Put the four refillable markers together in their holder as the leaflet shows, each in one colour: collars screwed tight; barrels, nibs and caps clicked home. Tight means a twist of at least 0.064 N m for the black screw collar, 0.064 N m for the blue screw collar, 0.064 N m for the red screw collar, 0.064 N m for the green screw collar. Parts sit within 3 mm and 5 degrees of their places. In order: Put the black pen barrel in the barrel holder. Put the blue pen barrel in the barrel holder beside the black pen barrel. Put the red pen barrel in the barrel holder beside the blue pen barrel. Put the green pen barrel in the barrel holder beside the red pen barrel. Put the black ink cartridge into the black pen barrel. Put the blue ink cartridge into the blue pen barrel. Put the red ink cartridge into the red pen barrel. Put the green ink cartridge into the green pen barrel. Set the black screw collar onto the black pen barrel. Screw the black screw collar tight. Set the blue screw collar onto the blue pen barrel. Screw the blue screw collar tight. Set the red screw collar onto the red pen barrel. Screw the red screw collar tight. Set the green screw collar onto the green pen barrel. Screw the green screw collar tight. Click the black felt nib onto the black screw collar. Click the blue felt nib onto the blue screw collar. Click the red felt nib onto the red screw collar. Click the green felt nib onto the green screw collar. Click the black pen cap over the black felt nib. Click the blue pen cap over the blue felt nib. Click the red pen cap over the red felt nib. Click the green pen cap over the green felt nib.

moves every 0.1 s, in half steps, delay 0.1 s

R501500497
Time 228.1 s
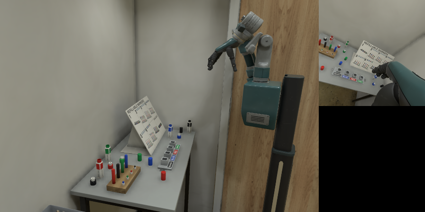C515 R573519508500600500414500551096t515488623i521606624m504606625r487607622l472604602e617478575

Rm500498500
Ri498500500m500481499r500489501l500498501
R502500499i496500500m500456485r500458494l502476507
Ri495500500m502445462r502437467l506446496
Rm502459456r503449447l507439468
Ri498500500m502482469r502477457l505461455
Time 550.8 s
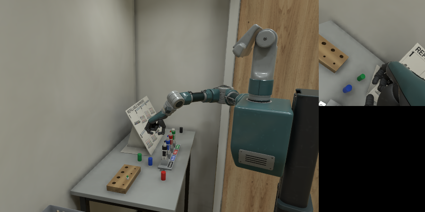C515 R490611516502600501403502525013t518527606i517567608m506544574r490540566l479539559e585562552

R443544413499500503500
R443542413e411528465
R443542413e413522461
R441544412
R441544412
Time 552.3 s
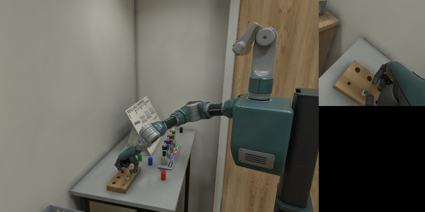C515 R463635476500600500403500525013t518527606i517567608m506544574r490540566l479539559e546578529

R502532499
R502526499
R501516497
hold
hold
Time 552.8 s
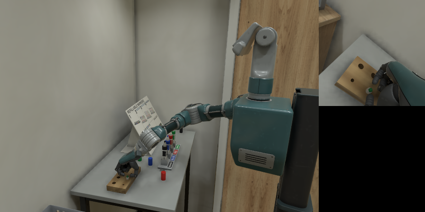C515 R463641476500600500403500525013t518527606i517567608m506544574r490540566l479539559e546581528

hold
Rt500505500i500495500
hold
Ri501495500
Ri501495500
Rt500501500i501495500
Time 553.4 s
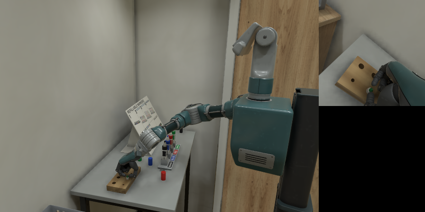C515 R463641476500600500403500525005t518532606i518561608m506544574r490540566l479539559e546581528

Rt500501500i500495500
Rt500503500i500495500
Rt500503500i500495500
Rt500504500i501495500
Rt500503500i501496499
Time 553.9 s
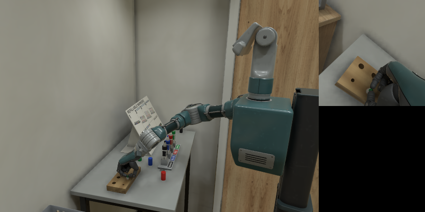C515 R463641476500600500403500525000t518536607i519554609m506544574r490540566l479539559e546581528

Rt500500499i500498499
Rt500502498i500496497m500500498r500500499l500500499
R501488497t501504497i501495496m500500497r500500497l500500497
R501464497t501506497i501494497m500500497
R506436506m500500497r500500497e503464517
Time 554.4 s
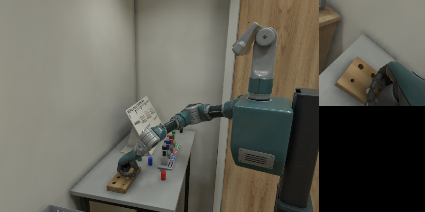C515 R463637476500600500403500525000t518535606i519554608m506544571r490540563l479539557e546580528

R513418518t500507497i501493497m500500497r500500497l501501498e512452528
R524418539t501508497i502493496m500500497l501501498e528452539
R538434559m500500497r500500497l501501498e552462550
R549454578t501508496i501492495m500500497l500500498e568470554
R554468584m500500497r499500497l500500498
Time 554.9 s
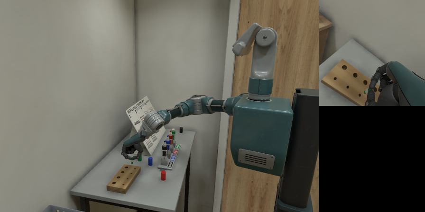C515 R472620491500600500403500525000t518535607i519553609m506544566r491540559l479540554e556569539

R556476585
R556480585m500500497r500501498l500501498
R555480586
R555478586t500505497i501494497m500501498l500501499e590476532
R555478586t500504498i501496498m500501500r499502499
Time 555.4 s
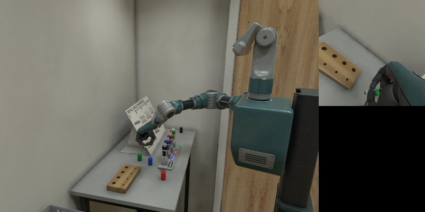C515 R486614514500600500403500525000t518535607i519553609m506544563r490541557l478541551e579565550

R555478586499500498500m500500501r499501500l500500501
R555478586m500500502r500501501
R555478586m500500502
R555478586
R555478586
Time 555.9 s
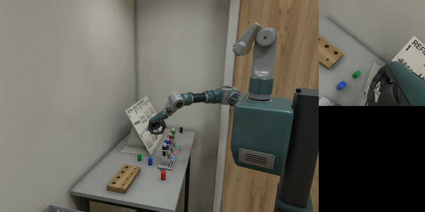C515 R499610535500600499403500525000t517535607i519553609m506545565r490542558l478541552e602561554

R555478586t501504498
R555478586501500497500i501496497
R555478586
R555478586t501505498m500500499e556486492
R554486584i500495497e550488490
